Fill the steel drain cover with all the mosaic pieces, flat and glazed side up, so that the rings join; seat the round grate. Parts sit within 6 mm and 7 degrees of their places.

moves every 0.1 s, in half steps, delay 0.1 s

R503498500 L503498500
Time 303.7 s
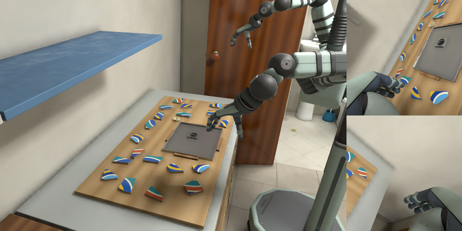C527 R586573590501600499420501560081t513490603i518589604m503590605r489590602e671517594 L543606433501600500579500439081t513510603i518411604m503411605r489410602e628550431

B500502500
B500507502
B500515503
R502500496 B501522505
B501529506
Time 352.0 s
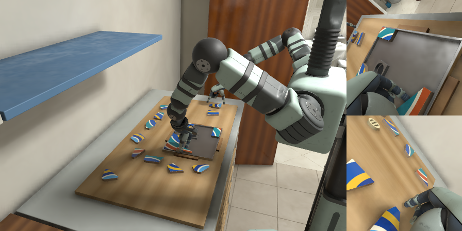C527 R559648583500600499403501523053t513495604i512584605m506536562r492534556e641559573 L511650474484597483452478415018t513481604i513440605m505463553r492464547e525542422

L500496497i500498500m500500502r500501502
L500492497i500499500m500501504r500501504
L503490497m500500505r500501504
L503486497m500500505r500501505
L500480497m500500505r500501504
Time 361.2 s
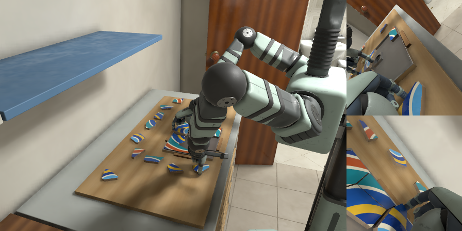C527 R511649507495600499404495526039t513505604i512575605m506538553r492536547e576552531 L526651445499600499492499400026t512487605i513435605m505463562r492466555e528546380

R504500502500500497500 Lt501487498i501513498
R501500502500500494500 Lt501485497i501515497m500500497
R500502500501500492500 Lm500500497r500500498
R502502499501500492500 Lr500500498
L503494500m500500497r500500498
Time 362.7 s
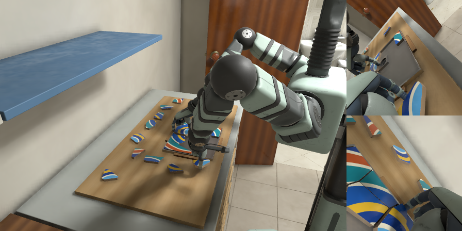C527 R511649507501600500404501526039t513505604i512575605m506538553r492536547e575552530 L526645445499600499492499400024t512486604i512436605m505462553r492464547e532542379

hold
hold
Rt499516499i502485500r500501500 L504498502
hold
hold
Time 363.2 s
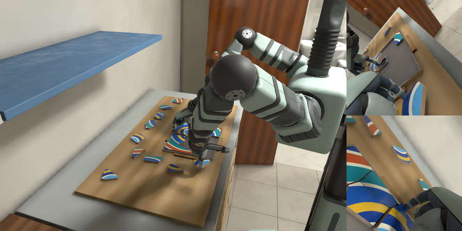C527 R511649507501600500404501526039t511505604i513575605m506538553r492536547e575552530 L526645445499600499492499400024t512486604i512436605m505462553r492464547e532542379

hold
Rt501508500i500493500
R501498502t501500500i499500500
Rt501499500
Rt500499500i500500501
Rt500499500i501500500
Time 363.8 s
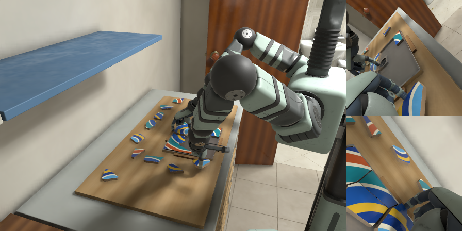C527 R510649507501600500404501526042t512503604i512577605m506538553r492536547e575552530 L526645445499600499492499400024t512486604i512436605m505462553r492464547e532542379

Rt500499500i501501500
Rt500496500i500503500m500500502r500499501
R503496500m500499505r500499504 L503496503
R503492500t501497500m500498506r500498506 L502486512500504500500
R504488502m500499506r500498506 L502474524497510500500
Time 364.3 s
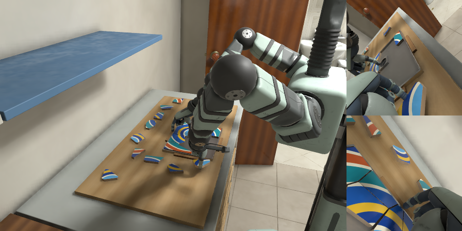C527 R510649507501600500404501526047t512499604i513580606m506537556r492535549e575552530 L526645446499600499491499400024t512486604i512436605m505462553r492464547e532541380

R511480509m500500505r500499504 L502474546496518501500
R517470520500498500500 L503480568494528500500
R529466538500496500500r500500501 L504488588493536498500
R544470552500494500500r500500501 L503494602493542501500
R556482566498494501500 L505498608493544501500
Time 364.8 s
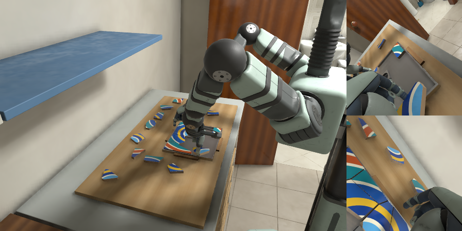C527 R515642513501600500403501524047t512499604i513580606m506536562r492534555e583545537 L525640463499600494467494406024t512486604i512436605m505462553r492464547e528537403

R565492576498492501500e566494578 L505500611491544502500
R568498581500492500500e574502581 L505498611493546504500
R570500585500492500500 L505498611493546504500
R571500584500490500500 L504502607494544505500
R570500582500492500500 L504506601494542505500
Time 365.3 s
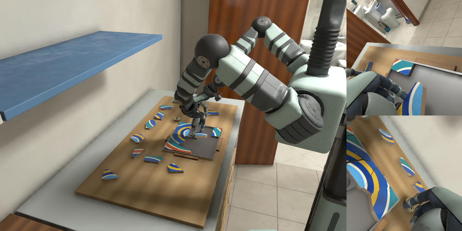C527 R533641535500600499401500517047t513499604i513580606m506536562r492534555e606545558 L526640494493599487430486430024t512486604i512436605m505462553r492464547e529544436

R567508579500492500500 L504514588495538504500
R565516576500492500500 L501522572497530505500
R557522567502492499500e578540539 L499520548498520504500
R547524552502494499500e560538528 L499514527500512503500
R533520535500496500500 L499506508501506502500
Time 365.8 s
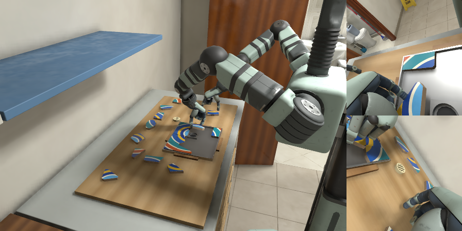C527 R550645556500600499400500509047t513499604i513580606m506536562r492534555e630553570 L527645515485598486414480454024t512486604i512436605m505462553r492464547e534557455

R518514521
R509506508 L499498496
hold
hold
hold
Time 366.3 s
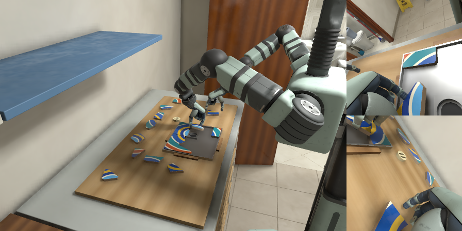C527 R554648560500600499400500508047t513499604i513580606m506536562r492534555e633556571 L526646515485598486413480455024t512486604i512436605m505462553r492464547e534557455

hold
hold
R499498496 L499498496
R499498493 L499498493
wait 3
R500510497 L500502497
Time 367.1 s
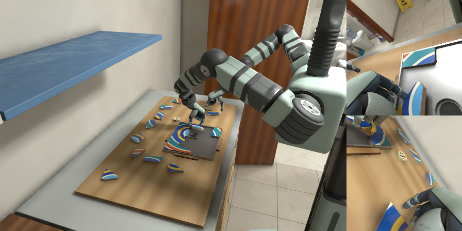C527 R553648560500600499400500508047t513499604i513580606m506536562r492534555e633555571 L526646515485598486413480455024t512486604i512436605m505462553r492464547e534557455

R499520498502498499500t500503500 L497506497
R499518498t500506500i500496499 L499512498
R499510498t500509500i500493499 L500516497
R500504497t500506500i500491499 L502512496
Rt500505500i500495500 L502504496
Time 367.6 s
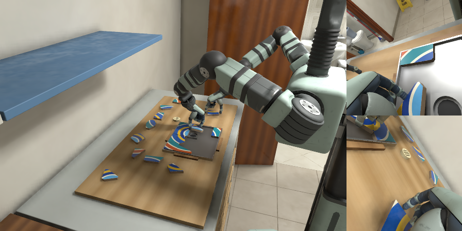C527 R553652560501600499400501507038t513505604i513575605m506536562r492534555e630557572 L526649515485598486413480455024t512486604i512436605m505462553r492464547e533559456

Rt500499500 L499500496
Rt500505500i500494500 L497500497t501489498i501511498
Rt501511500i501488500m500500498r500500498 L496500498t500496500i500504500
Rt501516499i501485499m500500497 L496500498t500501500i500499500
Rr500500497
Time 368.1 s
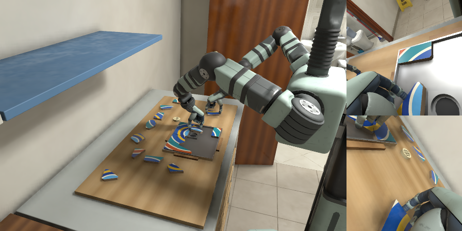C527 R553652560501600499400501507035t512506604i513571605m506536561r492534554e630557572 L525649515485598486413480455025t512486604i512436605m505462553r492464547e533560456

Rt501516499i501485499m500500497 Lt500501500i500499500
R503494497m500500497r500500498
R502490496r500500498 Lt500503500i500497500
R500480494500494500500m500500497r500500498 Lt500503500i500497500
R498470491500486500500 L502496496m500501502r500501502
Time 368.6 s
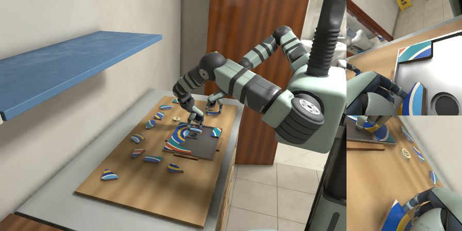C527 R553651560501600499400501507034t512507605i513571605m506536556r492534551e631556571 L525649515485598486413480455029t512489605i512433605m505462553r492464547e533560456

R494464484500474500500m500500498r500500498 L502492496t501501500m500501506r500501504
R491464477500462500500 L500488497m500502506r500501504
R488468471500448500500m500501498r500501498 L500484497m500501506r500501505
R487472466500440500500 L500480497m500500504r500501505
R486482465501436502500 L496474493500494500500i501500500m500499503
